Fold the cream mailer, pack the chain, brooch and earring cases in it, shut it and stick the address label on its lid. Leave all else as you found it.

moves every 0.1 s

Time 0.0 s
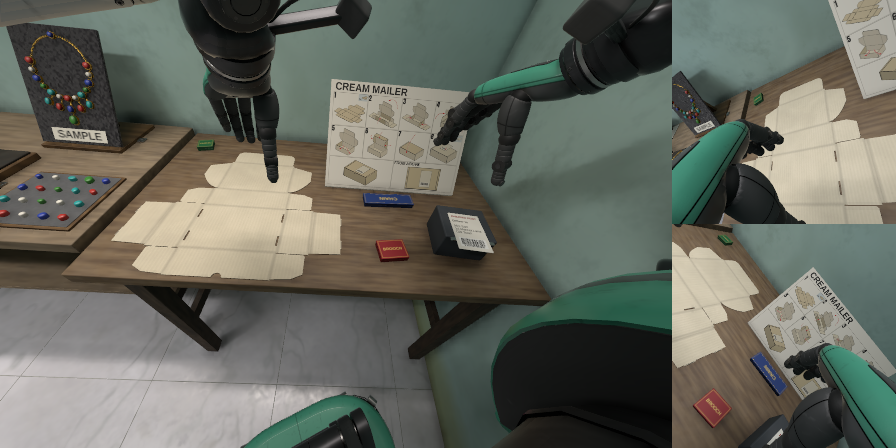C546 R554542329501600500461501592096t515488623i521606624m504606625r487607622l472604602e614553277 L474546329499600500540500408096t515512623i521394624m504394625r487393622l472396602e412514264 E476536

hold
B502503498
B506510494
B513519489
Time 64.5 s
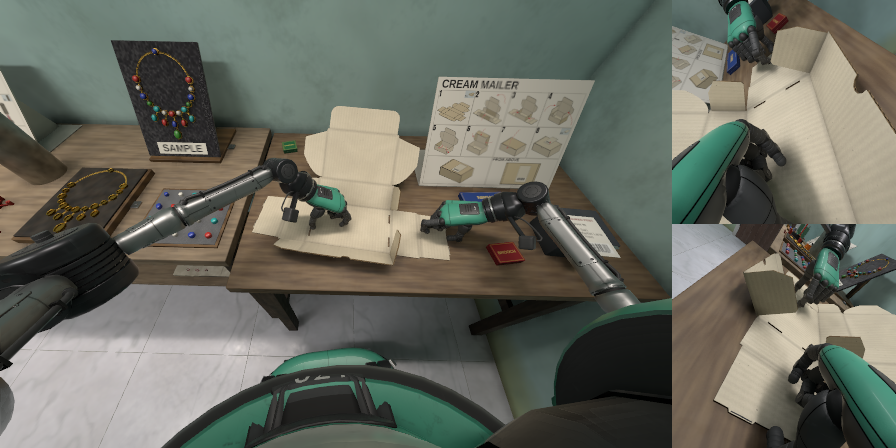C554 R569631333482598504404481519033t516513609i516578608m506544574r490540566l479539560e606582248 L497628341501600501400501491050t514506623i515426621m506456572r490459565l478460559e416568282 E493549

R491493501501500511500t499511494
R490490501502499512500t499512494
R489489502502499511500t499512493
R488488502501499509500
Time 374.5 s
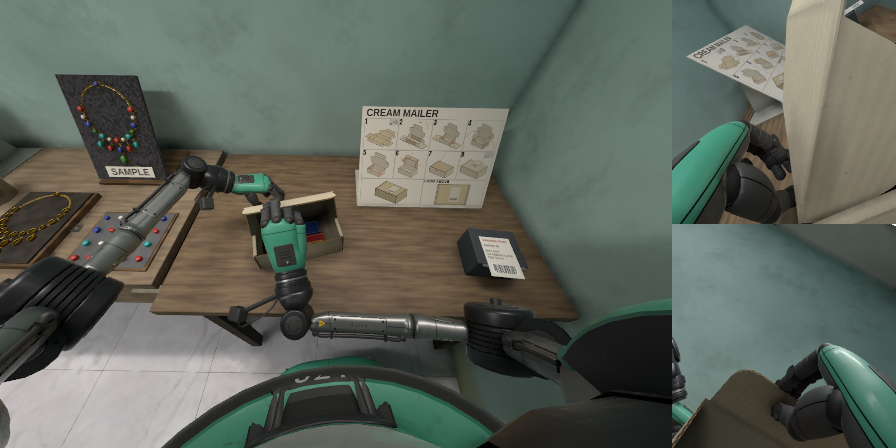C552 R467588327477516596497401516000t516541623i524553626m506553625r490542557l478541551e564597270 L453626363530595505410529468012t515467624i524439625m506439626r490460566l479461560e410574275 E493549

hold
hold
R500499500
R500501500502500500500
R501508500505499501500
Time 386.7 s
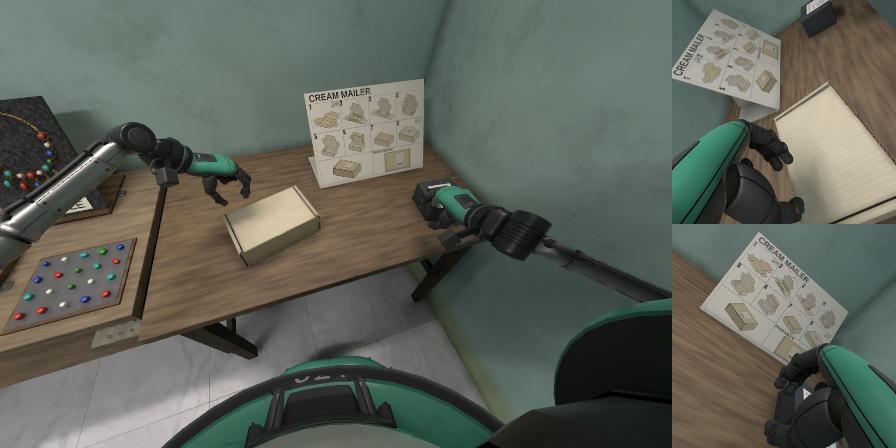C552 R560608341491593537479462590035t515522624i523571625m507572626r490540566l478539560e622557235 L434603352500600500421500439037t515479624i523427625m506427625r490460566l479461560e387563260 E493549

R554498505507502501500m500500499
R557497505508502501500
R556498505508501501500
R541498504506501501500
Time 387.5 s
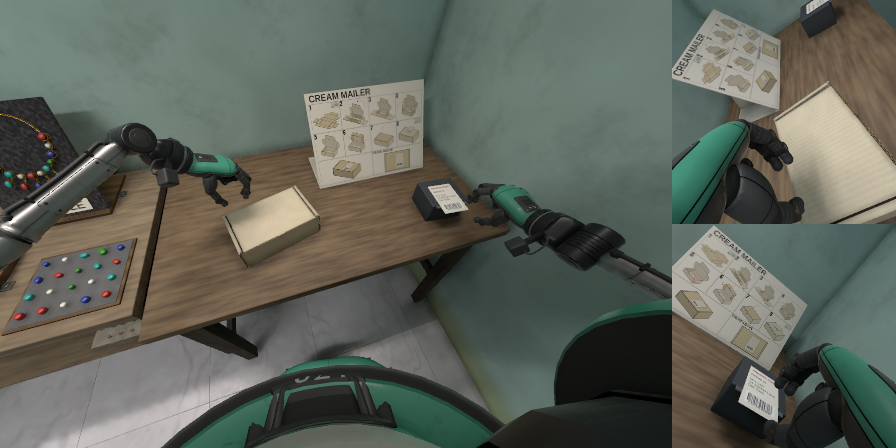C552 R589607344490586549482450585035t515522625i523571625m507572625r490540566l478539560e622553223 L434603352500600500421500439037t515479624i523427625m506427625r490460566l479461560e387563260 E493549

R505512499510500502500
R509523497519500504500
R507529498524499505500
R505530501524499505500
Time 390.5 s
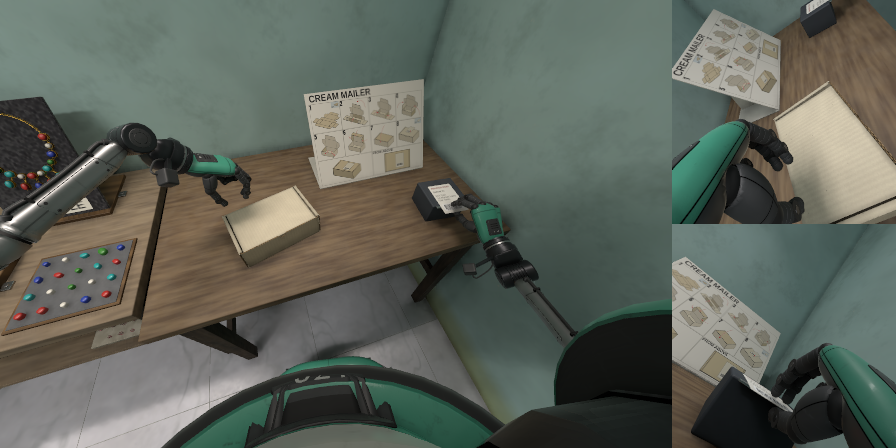C552 R588624360482553583489415551008t515536625i524559625m506560625r490540566l478539560e597590230 L434603352500600500421500439037t515479624i523427625m506427625r490460566l479461560e387563260 E493549

Rt500505500i500495500m500495500
Rt499505500i500495500m500495500
Ri500499500m500499500
Rt500506498i499498499m500498499r500500499l500500499
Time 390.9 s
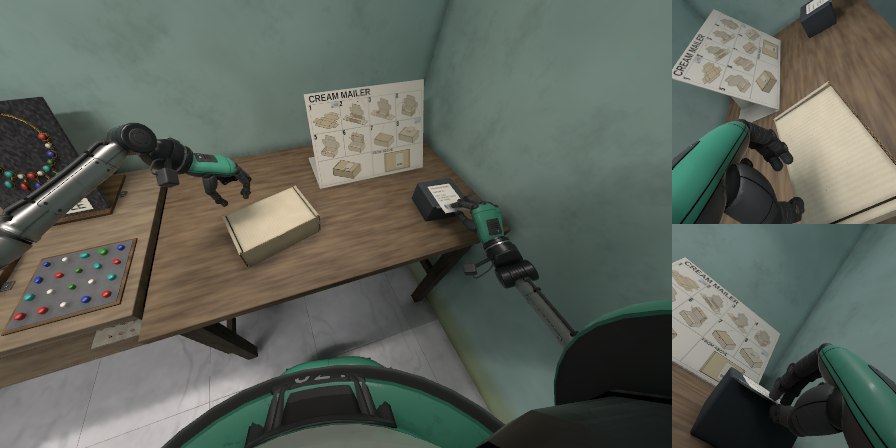C552 R588624360482552583489415551001t515539625i524556626m507556626r490540566l478539560e597590230 L434603352500600500421500439037t515479624i523427625m506427625r490460566l479461560e387563261 E493549

Rt501511495i499495497m499496497r500500497l501500497
R500500500t502513495i499493497m499493497
R501497496t501510496m499493496r500500497l501500497
R502493491r500500497
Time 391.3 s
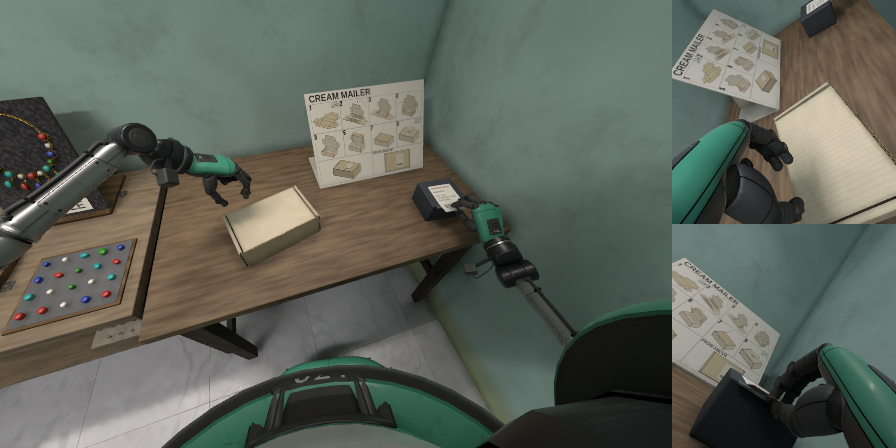C552 R588623359482552583489415551000t515543624i524556625m506556625r491540563l479539557e597590230 L434603352500600500421500439037t515479624i523427625m506427625r490460566l479461560e387563260 E493549

R502487487i498493498l500500498
R502481487m500495498r500500497l500500498
R502475489
R502473491t502509497r499500497l500501498
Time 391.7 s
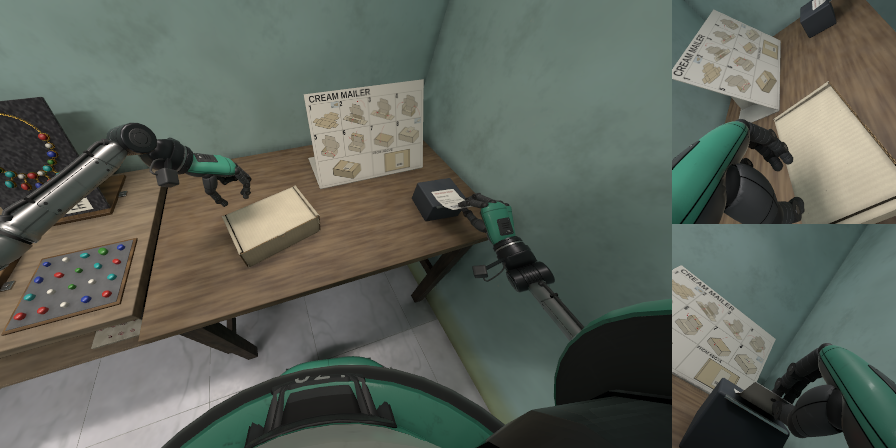C552 R589616354483553583489415551000t515543623i523554625m506555624r491540560l479539554e600587223 L434603352500600500421500439037t515479624i523427625m506427625r490460566l479461560e387563261 E493549

R500482495
hold
Rr500501499l500501498
hold
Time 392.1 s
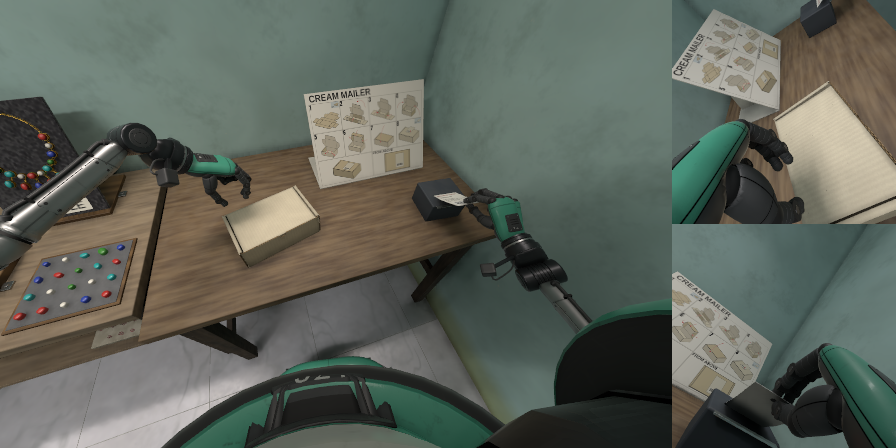C552 R590611353483553583489415551000t515543624i523554625m506554624r490540558l478541552e601585221 L434603352500600500421500439037t515479624i523427625m506427625r490460566l479461560e387563260 E493549

R500496500
R499480497500499500500r500501499l500501499
R494464494
R476468495500498500500
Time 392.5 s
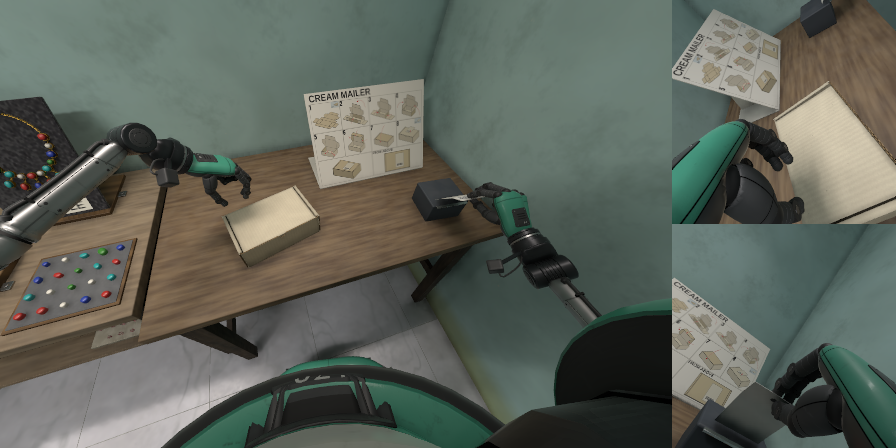C552 R589606352482553583489415551000t515543624i523554625m506554624r490541557l478542551e603582218 L434603352500600500421500439037t515479624i523427625m506427625r490460566l479461560e387563260 E493549

R458482497500497500500r500502499
R448493500500496500500
R446497501500495500500
R446499501500495500500
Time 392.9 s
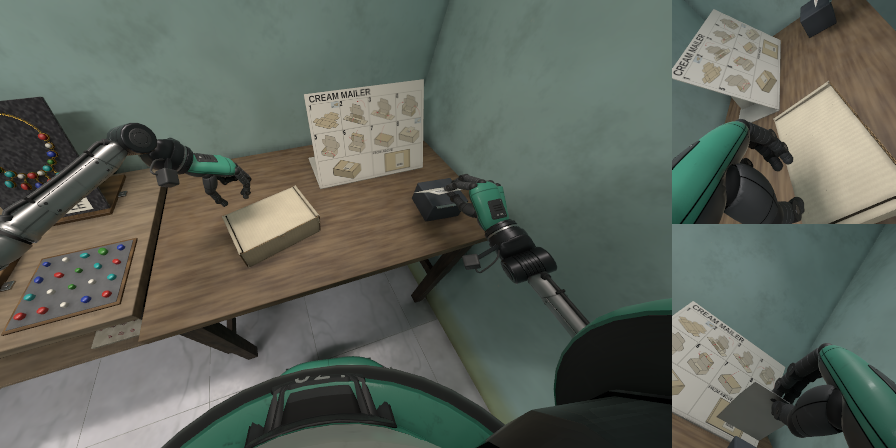C552 R568599351477553582486415551000t515543624i523554625m506554624r490543556l478542550e599586218 L434603352500600500421500439037t515479624i523427625m506427625r490460566l479461560e387563260 E493549

R446499500500495500500
R445499500500495500500
R445499500500495500500
R445499501500495500500
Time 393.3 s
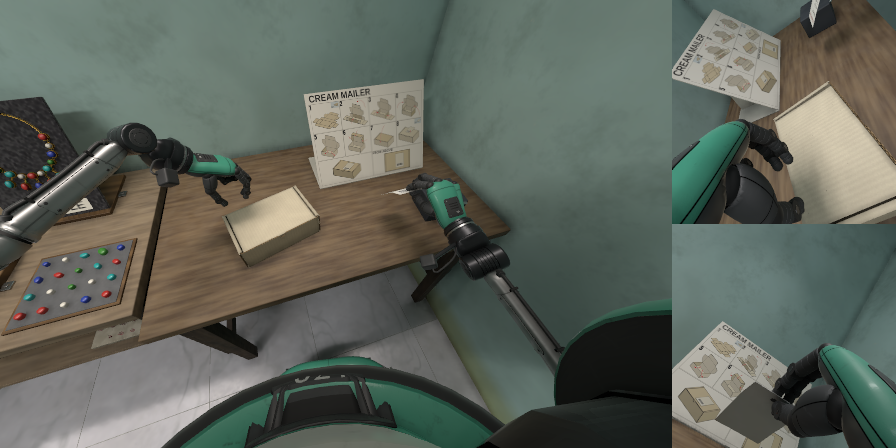C552 R544598352472553580482415550000t515543624i523554625m506554624r490543556l478542550e590593222 L434603352500600500421500439037t515479624i523427625m506427625r490460566l479461560e387563261 E493549

R445499501500495500500
R446500501500495500500
R446500500500495500500
R446499500500495500500
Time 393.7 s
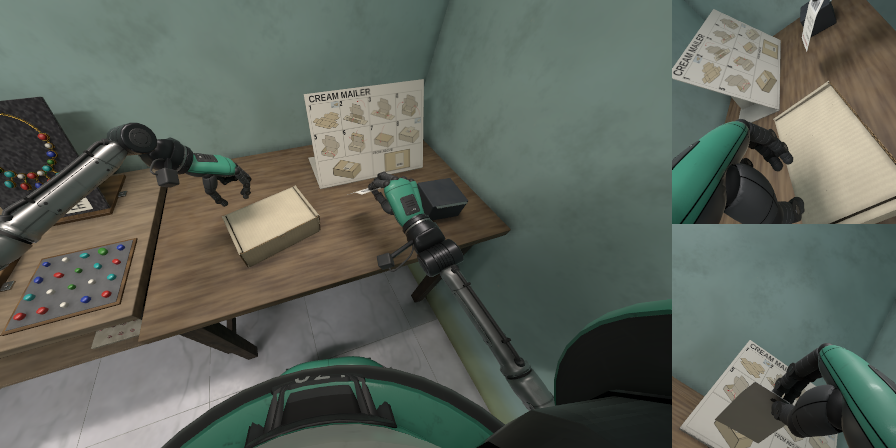C552 R521598352467553578479415548000t515543624i523554625m506554624r490543556l478542550e578600227 L434603352500600500421500439037t515479624i523427625m506427625r490460566l479461560e387563260 E493549

R446499501500496500500
R445500501500496501500
R445500500500495501500
R446499500500495500500
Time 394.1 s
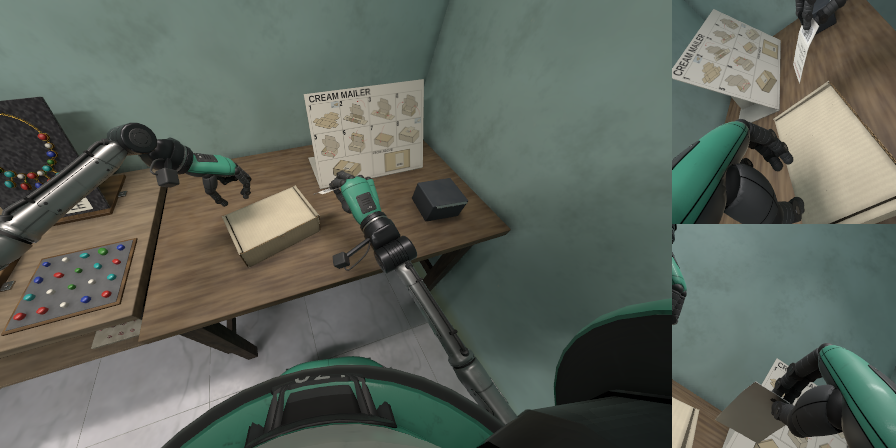C552 R500598352462552576477415547000t515543624i523554625m506554624r490543556l478542550e564604233 L434603352500600500421500439037t515479624i523427625m506427625r490460566l479461560e387563260 E493549

R446499501500495500500
R446499501499495500500
R446499501499495500500
R446499500500495500500e469499516
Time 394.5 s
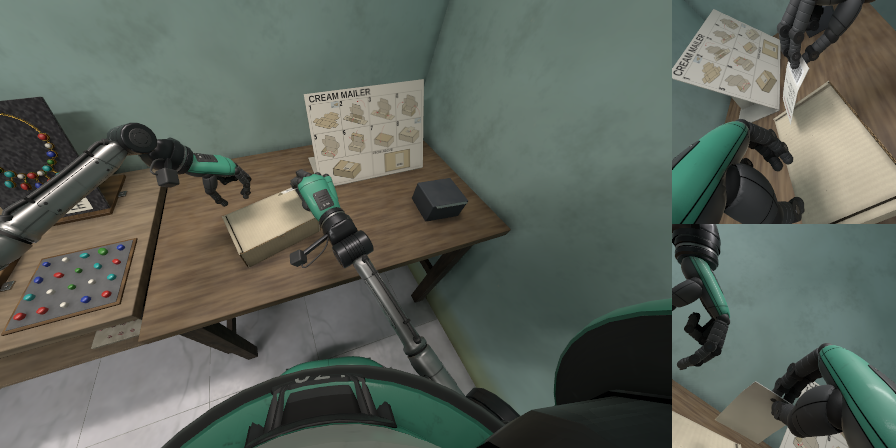C552 R476597353457553573473415546000t515543624i523554625m506554624r490543556l478542550e549605239 L434603352500600500421500439037t515479624i523427625m506427625r490460566l479461560e387563260 E493549

R449500500500496500500e472497516
R468500500500497500500
R489499500i499493497
hold
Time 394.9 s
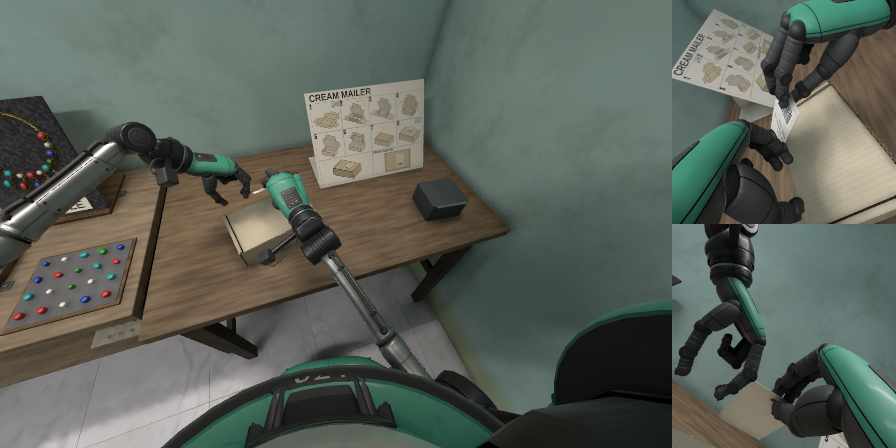C552 R459597353454553571470415544000t515543624i523554625m506554624r490543556l478542550e541604243 L434603352500600500421500439037t515479624i523427625m506427625r490460566l479461560e387563260 E493549

hold
hold
hold
R501500501
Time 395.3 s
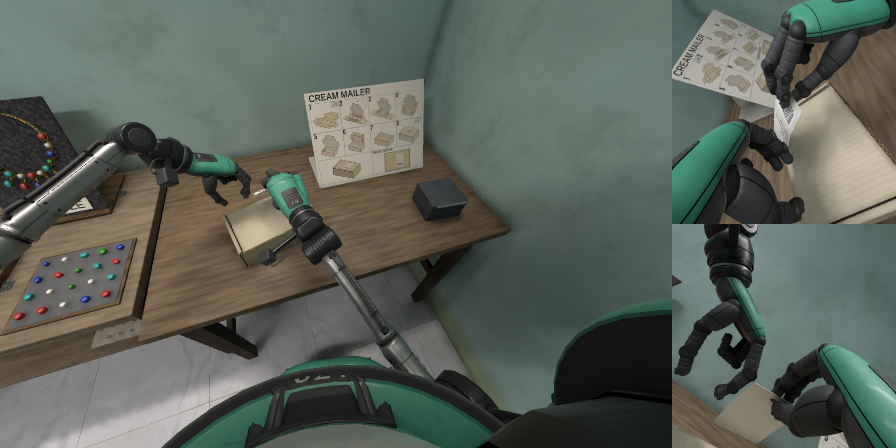C552 R459597353454553571471415544000t515543624i524553625m506555624r490543556l478542550e541604243 L434603352500600500421500439037t515479624i523427625m506427625r490460566l479461560e387563260 E493549

R501500501
hold
hold
hold
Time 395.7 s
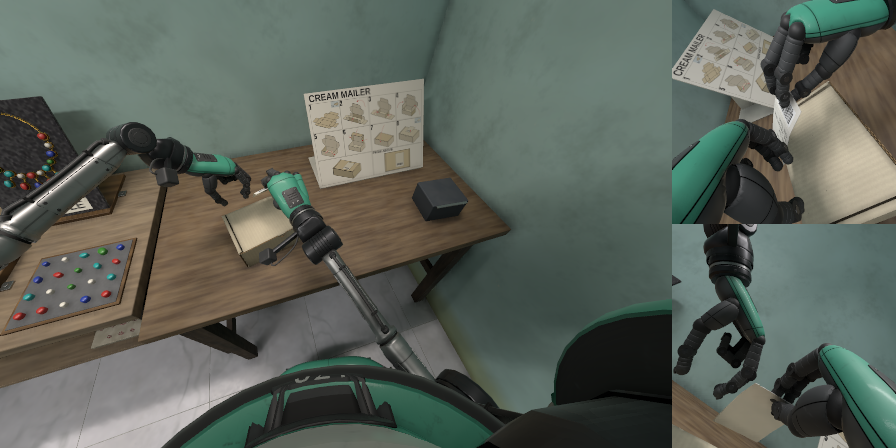C552 R459597353454553571471415544000t515543624i524553625m506555624r490543556l478542550e541604244 L434603352500600500421500439037t515479624i523427625m506427625r490460566l479461560e387563260 E493549

Re502500502
Re507501505
Re510501508
Re513501511
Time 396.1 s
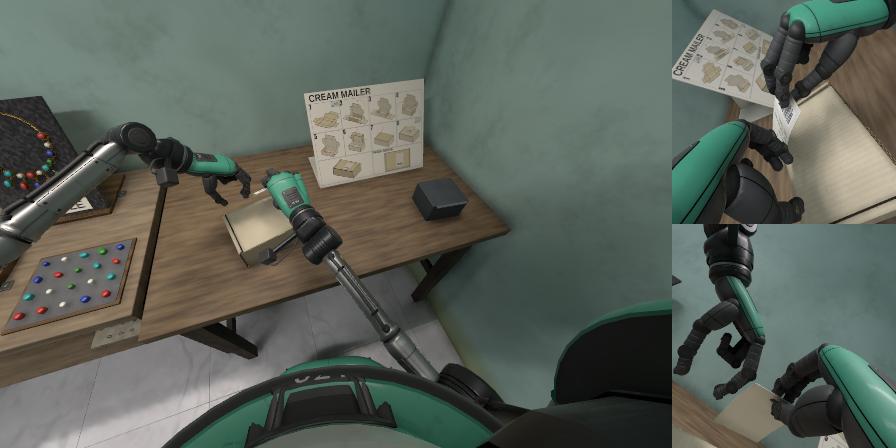C552 R459597353454553571471415544000t515543624i524553625m506555624r490543556l478542550e544604246 L434603352500600500421500439037t515479624i523427625m506427625r490460566l479461560e387563260 E493549

Re515500513
Re518499516
Re521497520
Re524495525
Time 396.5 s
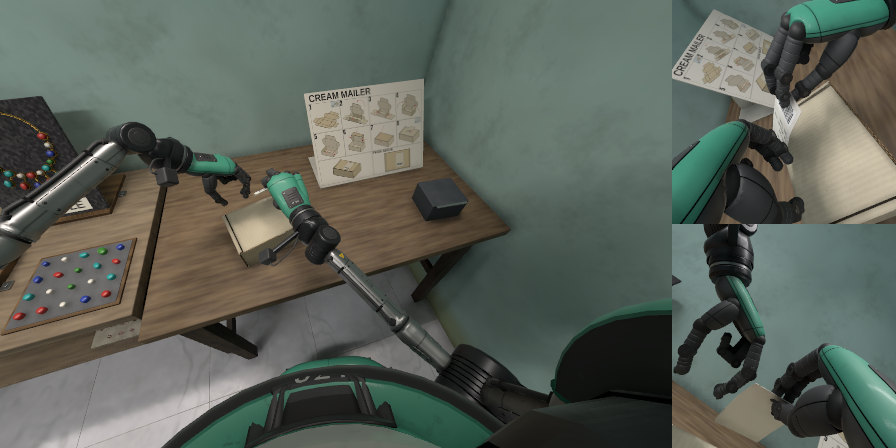C552 R459597353454553571471415544000t515543624i524553625m506555624r490543556l478542550e551604252 L434603352500600500421500439037t515479624i523427625m506427625r490460566l479461560e387563260 E493549

R500502500e524493526
R501514497e518495516
R502524493e513498506
R504528490e511500499
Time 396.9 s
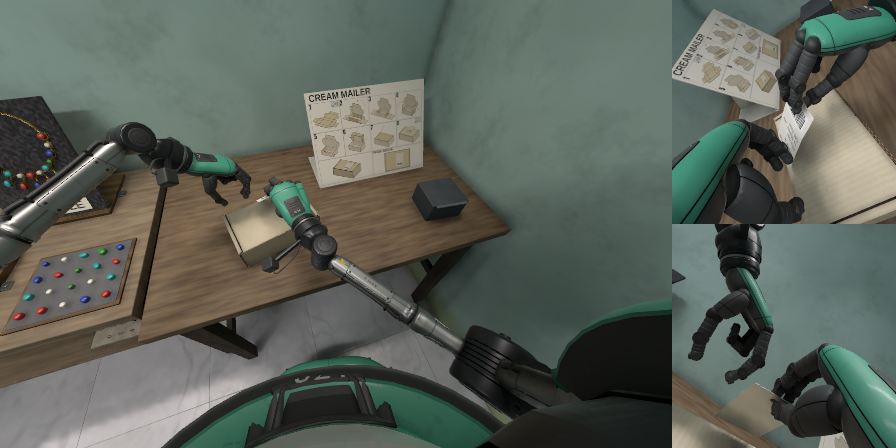C552 R459602352454553571471415544000t515543624i524553625m506555624r490543556l478542550e559602259 L434603352500600500421500439037t515479624i523427625m506427625r490460566l479461560e387563260 E493549

R506526489e509501494 L503500502
R507525489e508501492 L515504510
R506523490e507500494 L528508518
R506522493e506500498 L534510522
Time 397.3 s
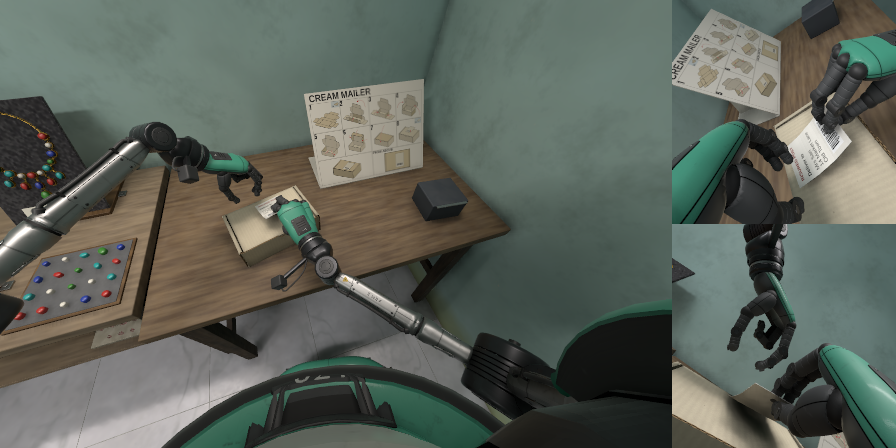C552 R462614347453552571471415544000t515543624i524553625m506555624r490543556l478542550e563602257 L442606357500600500420500439037t515479624i523427625m506427625r490460566l479461560e391564265 E493549

R504519495e505499500 L533511521
R502511497e502500501 L525517514500500500500
Re501500500 L516523508
L508526502
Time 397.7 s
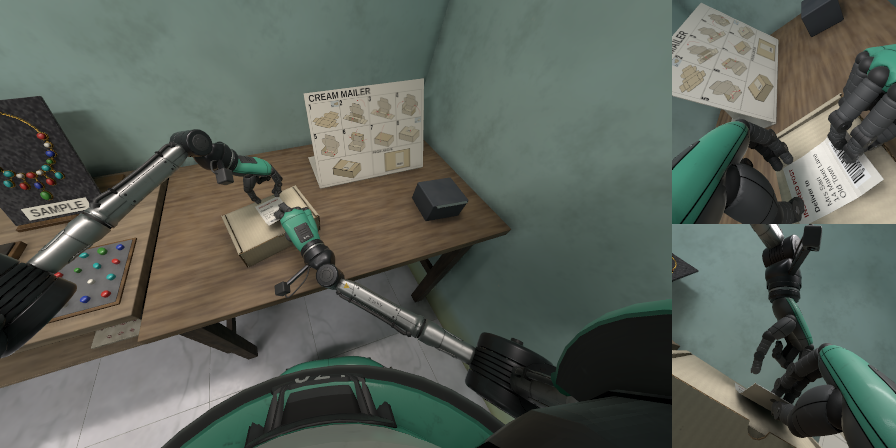C552 R463618346453552571471415544000t515543624i524553625m506555624r490543556l478542550e564602257 L451614362500600499420500439037t515479624i523427625m506427625r490460566l479461560e400567272 E493549

R500500499 L503523499
L500519498
L500514499
L500508499
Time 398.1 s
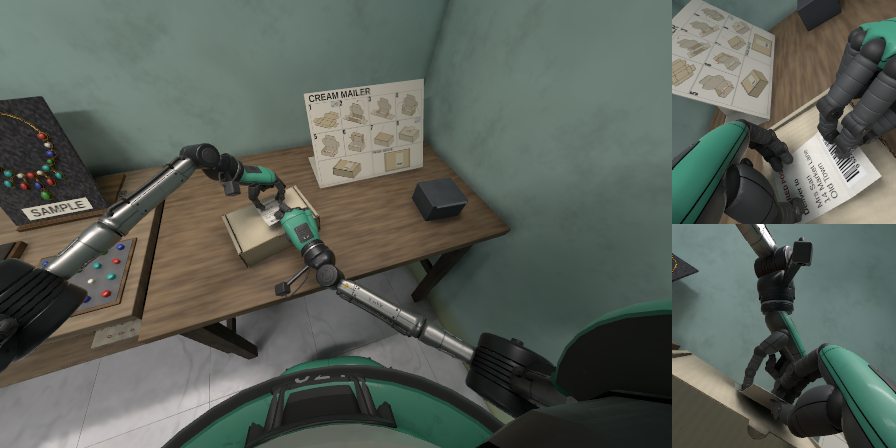C552 R463618346453552571471415544000t515543624i524553625m506554624r490543556l478542550e564602257 L451620363500600500421500439037t515480624i523427625m506428625r490460566l479461560e402570272 E493549

Lt500499500
hold
hold
hold
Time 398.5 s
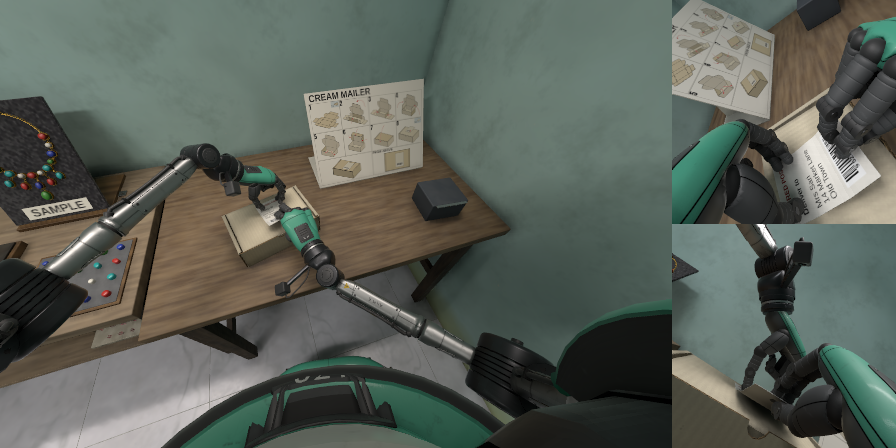C552 R463618346453552571471415544000t515543624i524553625m506554624r490543556l478542550e564602257 L451620363500600500420500439037t515480624i523427625m506428625r490460566l479461560e402570272 E493549

hold
R499500501 Lt501498501i501500500
Lm500498501
R499501501
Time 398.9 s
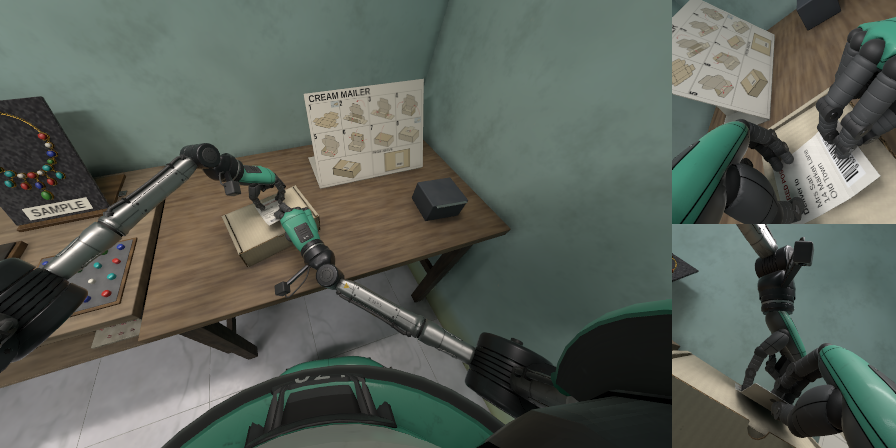C552 R463618346453552571471415544000t515543624i524553625m506554624r490543556l478542550e564602257 L451620363500600500421500439037t515479625i524428625m506428625r490460566l479461560e402570272 E493549

R499501501
hold
Rm500495498 Li499500500
R499499501t501505499i499497499m500498499 Lt501499500
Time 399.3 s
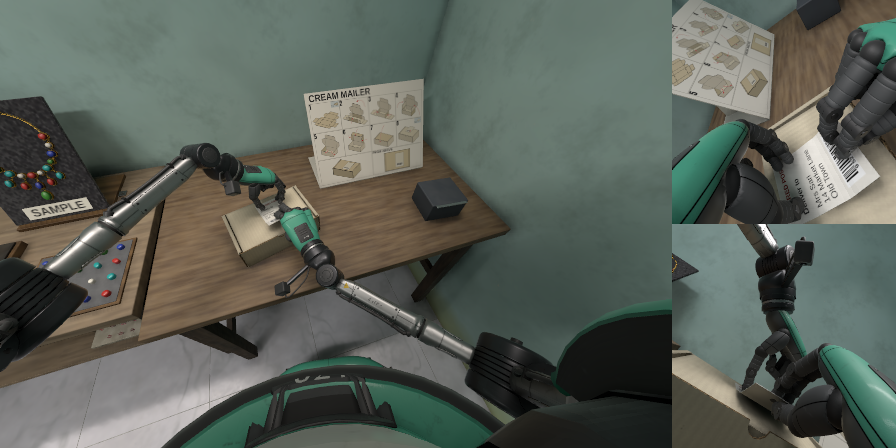C552 R463618346453552571471415544000t515542624i524553625m507554624r490543556l478542550e564602257 L451619363499600500421500439037t515479625i524428625m506427625r490460566l479461560e402570272 E493549

Rt500499500i500501500m500501500 Lm500498501
R499498501
R499498501t500498500i500502500m500502500
R499498501t500498500i500502500m500503500 Lt501499499
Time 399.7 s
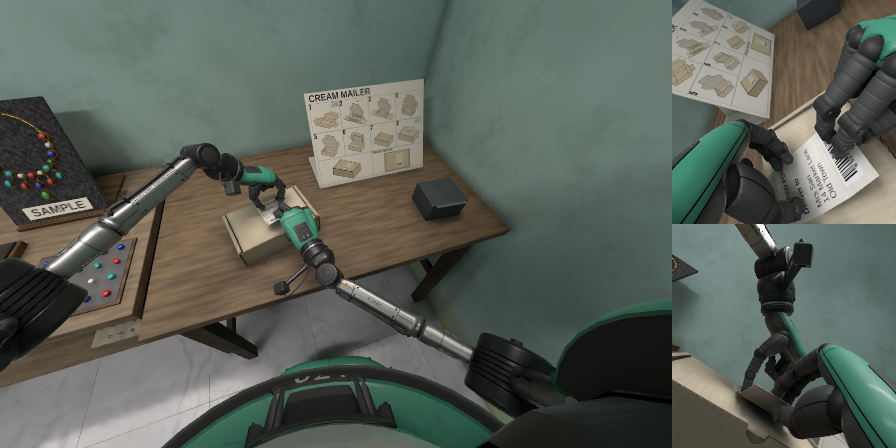C552 R463617346453552571471415544000t514541624i524555625m506556624r490543556l478542550e564602257 L451620363500600500421500439037t515479625i523427625m506427625r490460566l479461560e402570272 E493549

R500498501t501496500i500504500m500504500
R500498501t501488500i500509500m500509500r500499502l500499501
Rt501486500r500498506l501498505 Lt501498500
R500497500t501488500i500506501m500505501r500499505l501497505
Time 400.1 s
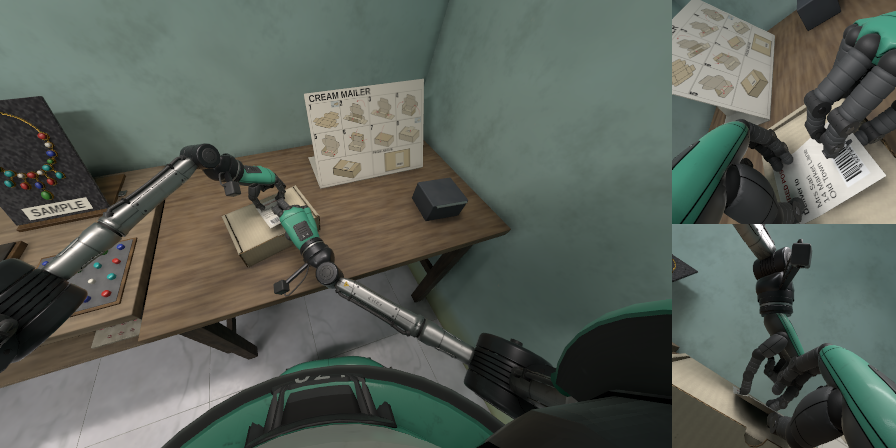C552 R463617346453552571471415544021t515528624i524564625m506565625r490541560l478540554e564602257 L451620363500600501420500439037t515480624i523428625m506428625r490460566l479461560e402570272 E493549

R501495499t501492499r500499503l501499505
R502495496r500498504l500500503 Lm500497502
R505497492t500498499l500500504
R507499490t500500499l500500502
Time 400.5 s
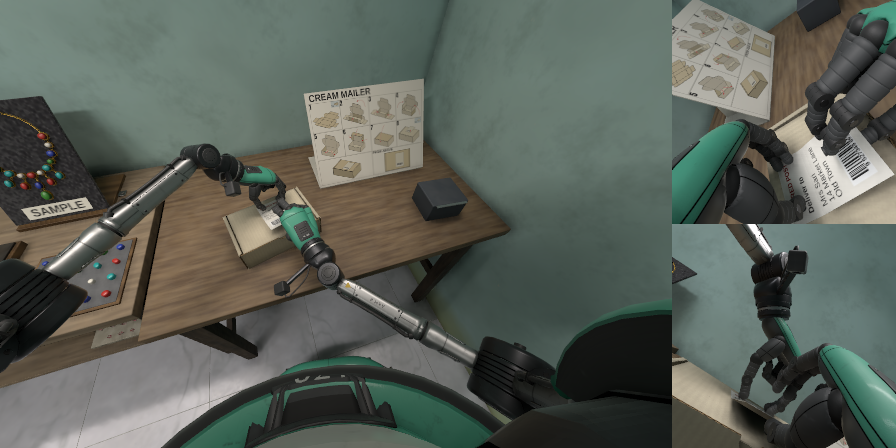C552 R463615345453552571471415543028t515523624i524565626m507566625r490539564l478539558e565602255 L452620362500600500420500440036t517479624i523428625m507428625r490460566l479461560e402570272 E493549

R507500489t500502500r500500502 Lt498499501
R508501488t500502500l500500501 Lt497499501
R509500487t500503501r500501501 Lt496500501
R515496489498500499500 L501500496499500502500t495502500
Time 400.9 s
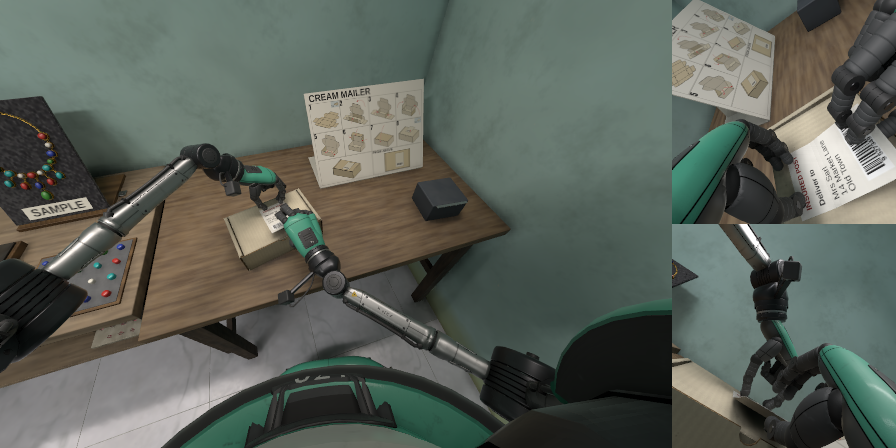C552 R467615340453553571471415544025t516526624i524565626m507566625r490540566l478539560e568602252 L452619362500600500421500439034t517476625i523428625m506427626r490460566l479461560e402570272 E493549

R523488494497499497500t499503500 L505489490497500503500t495503500
R530486507495497495500e530491501 L510488485497501502500t498503500
R536489521492496494500e540480525 L512498482t501501500m500501499
R539493530491495494500e546469542 L510511485499500501500m500502499
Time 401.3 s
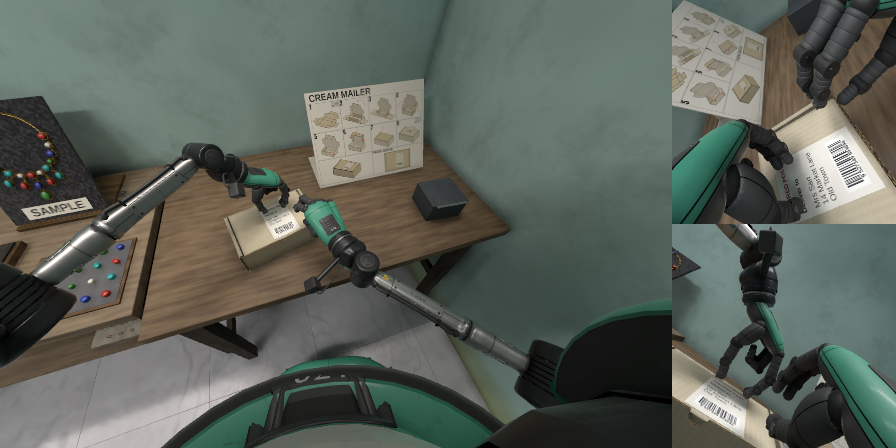C552 R479611342455561565464420549023t515528624i524565626m507566625r490540566l478539560e581598253 L455617356497600498420496440037t514479625i523428625m506425626r490460566l479461560e400570270 E493549

R540495533490494493500 L505515493m500502499
R540496533490495492500 L503506496
R540495533490495492500 L504493492
R539495532490495493500 L507488487
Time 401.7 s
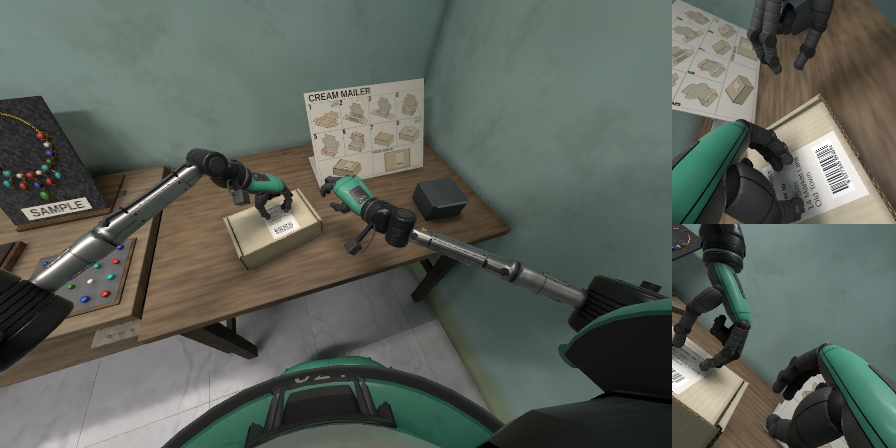C552 R498610357458575551450434556023t515528624i524565626m506566625r490540566l478539560e599579271 L458618352496600497420495440036t515479625i523428625m506428625r490460566l479461560e399571268 E493549

R540494532490495493500 L510490485
R531496524492497495500 L510500485
R515497512 L506508489
R502500502499499499500 L503512494
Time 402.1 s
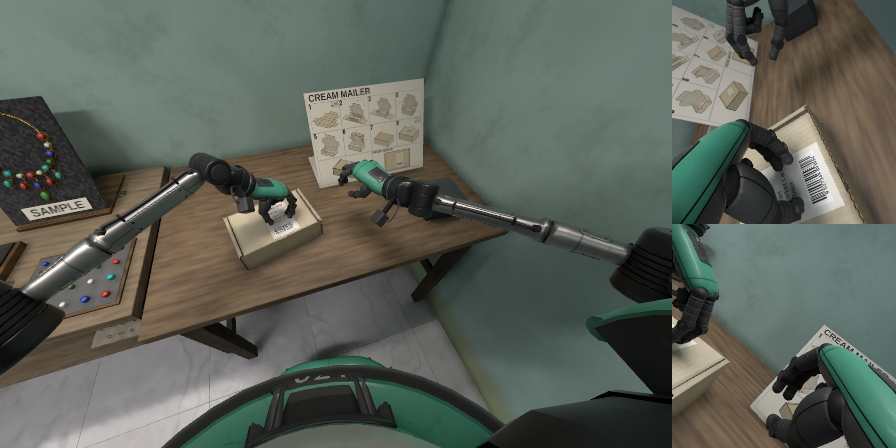C552 R508609365461581543445442560023t515528624i524565626m506566625r490540566l478539560e605563280 L461618348496600497421495440036t515479625i523428625m506427625r490460566l479461560e397571266 E493549

L501513498
L501509500
L499508499
Lm500497501
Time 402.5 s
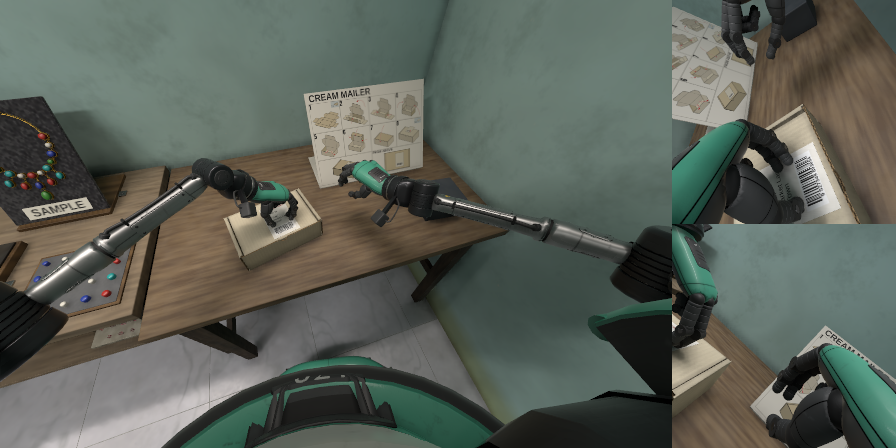C552 R508609365461582542444442559023t515528624i524565626m506566625r490540566l478539560e605562281 L461620348497600498420497440035t515479625i523429625m506430624r490460566l479461560e397572266 E493549

R500500501 Li501498501
Li501497501
L499503499m500496502
L499498499m500496502
L501493497m500496502
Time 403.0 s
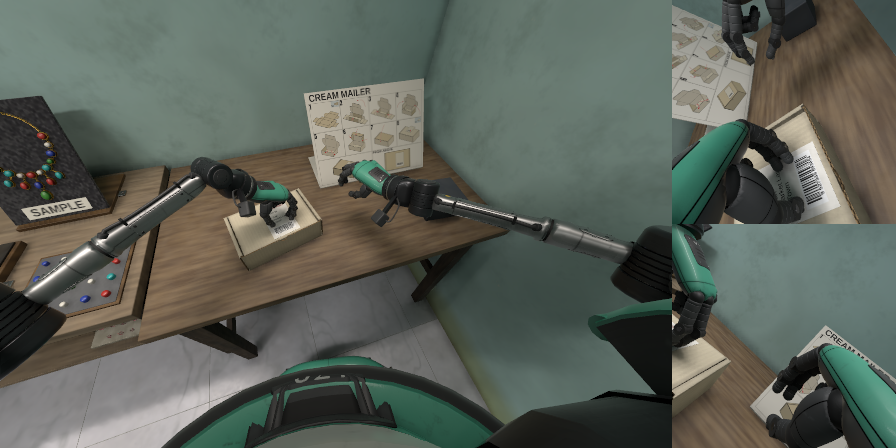C552 R508609365461582542444442559023t515528624i524565626m506566625r490540566l478539560e605562280 L461619347497600497420496439037t515479625i524426626m506427626r490460566l479461560e397572265 E493549

L503489494500501500500
L505491490501502499500i500501500m500500499
L506497487501502498500m500502499
L505504490501502499500
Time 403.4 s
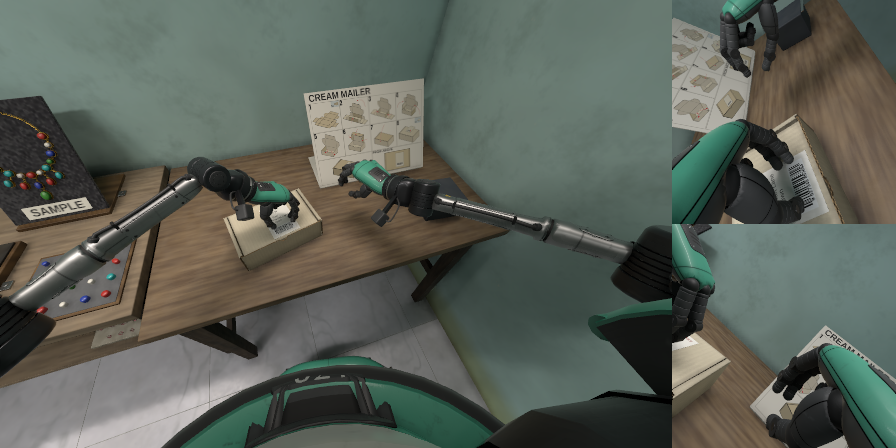C552 R508609365461582542444442559023t515528624i524565626m506566625r490540566l478539560e605562280 L463617343498600499419498441037t515479625i524427626m506426626r490460566l479461560e395572264 E493549

L502510495
L501512499
L500511500
L500508500
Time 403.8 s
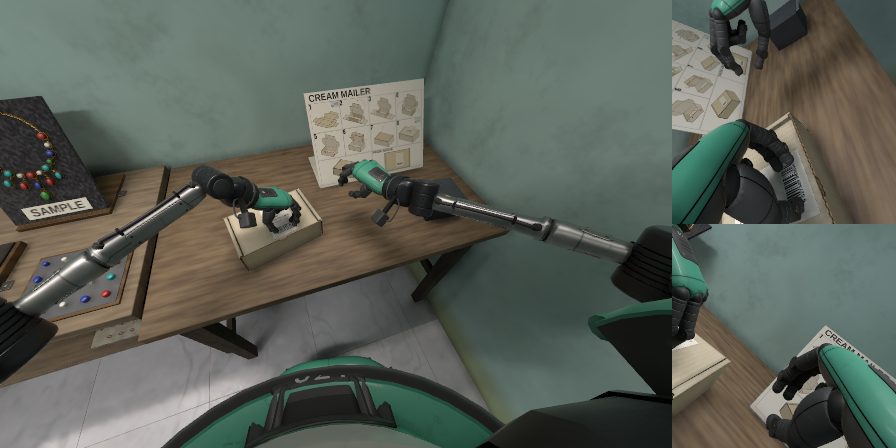C552 R508609365461582542444442559023t515528624i524565626m506566625r490540566l478539560e605562280 L464620343499600500418499442036t515479625i524428626m506428625r490460566l479461560e395573262 E493549

Li500499500
hold
hold
Rt500497500i500504500m500503500 L499501499t500503500i500496500m501495501
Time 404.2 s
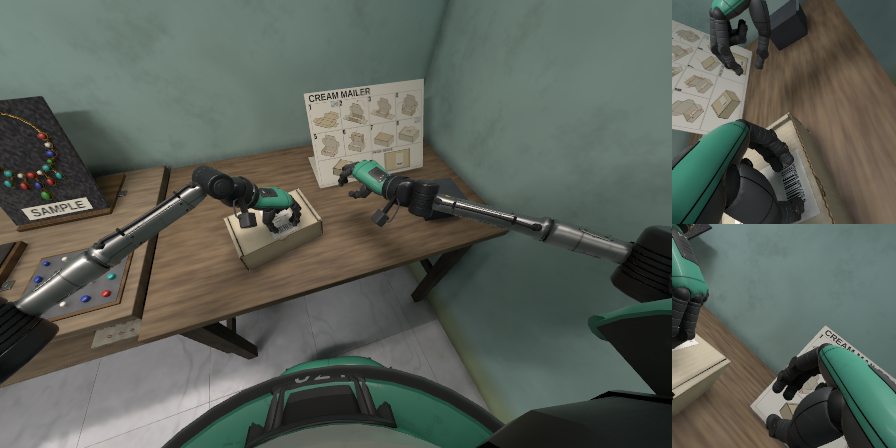C552 R508609365461582542444442559023t515528624i524566626m506566625r490540566l478539560e605562281 L464620343498600500418499442036t515479624i524428625m506428625r490460566l479461560e396573263 E493549

Rt500491500i500509500m500509500 L498492499t501510500i500489500m501488501e496494502
Rt500486500i500514500m500514500 L498476499t500515499i500483499m501481500e494489503
Rt500483500i500516500m500516500 L496463498500499499500t500516500i500484500m500482500
R500499499m500511500 L483466490501496498500t500513500i500489500
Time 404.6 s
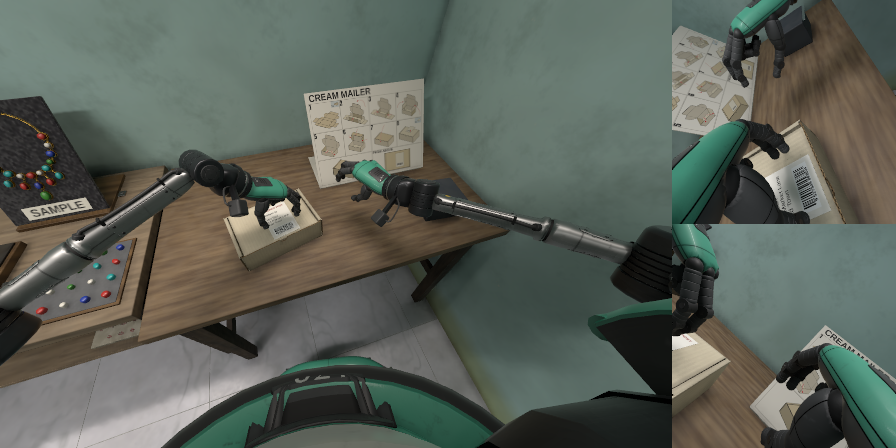C552 R508609365461582542444442559056t515511624i524583626m507582626r490540566l478539560e605562280 L462610341499600500419499441072t515496624i524409625m507407626r490460566l479461560e393570263 E493549

Rm500506500 L469476482502493497500t500507500m499496500
L459484477503491497500
L456489475503490496500
L455491474503490496500
